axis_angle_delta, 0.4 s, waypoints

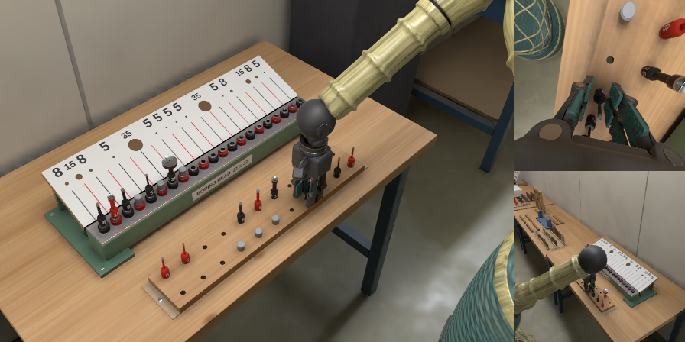R 603 -264 43, 0 1 -100, 97 -24 0, 30. Base. Camera 219 600 1043, 37 -61 -70, -85 -53 0

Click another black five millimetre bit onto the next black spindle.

position: 0.1 0.0 -0.1; rotation: -0.80 0.54 -0.25 0.1; gripper: 0.0
base: 0.0 0.0 0.0
